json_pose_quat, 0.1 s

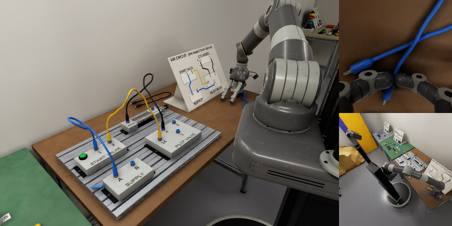R 241 -673 7, 0 0 -100, 34 94 0, 1, tips 0 -16 158, 30 125 157, 0 9 161, -30 122 160. Base. Camera 137 617 590, 34 -80 -50, -92 -39 -1
{"arm": {"position": [0.241, -0.673, 0.007], "rotation": [0.001, 0.173, 0.985, 0.001], "gripper": 0.001, "thumb": [0.000, -0.016, 0.158], "index": [0.030, 0.125, 0.157], "middle": [0.000, 0.009, 0.161], "ring": [-0.030, 0.122, 0.160]}, "base": [0.000, 0.000, 0.000]}

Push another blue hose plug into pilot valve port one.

{"arm": {"gripper": 0.000, "thumb": [0.000, -0.015, 0.157], "middle": [0.000, 0.004, 0.160], "ring": [-0.030, 0.125, 0.156]}}
